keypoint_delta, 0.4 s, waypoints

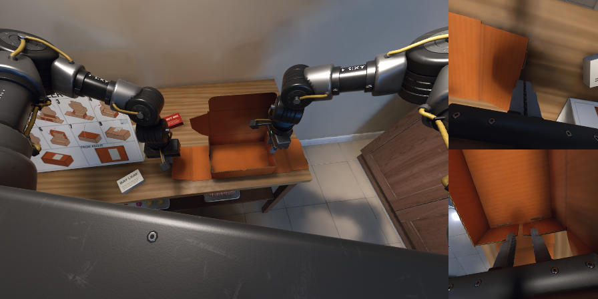R 181 595 357, 1 100 3, -15 -3 99, 28. L -211 634 318, -4 100 5, -99 -4 -10, 2. Base. Head 8 60. Camera 1472, 0 87 50, 100 0 0

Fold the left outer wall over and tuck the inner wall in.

R503518502498499489497502498 L523472495518500520529494520 B500500500 E499500
